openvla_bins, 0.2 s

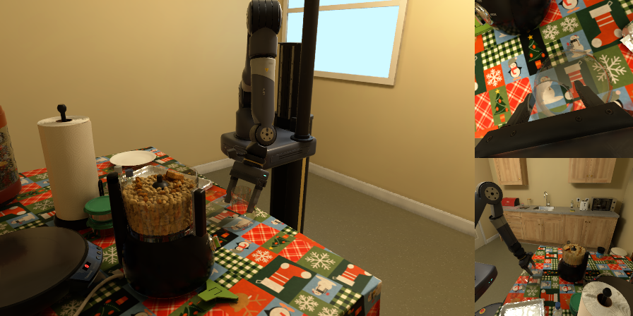R 5 139 1013, -33 94 -3, -73 -24 64, 82. Camera 535, 0 -94 -34

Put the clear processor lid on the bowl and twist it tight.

128 128 128 128 128 128 189
